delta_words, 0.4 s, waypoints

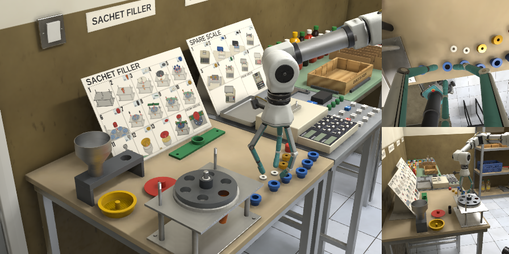R 222 706 1167, 0 100 0, 98 0 18, 46, tips 0 -30 199, 26 15 199, -26 15 200. Base. Camera 776, 0 44 90, 100 1 0

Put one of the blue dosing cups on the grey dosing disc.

R right 6 down 36 away 5 tipaway 0 open 1i500500500m500500500 B500500500
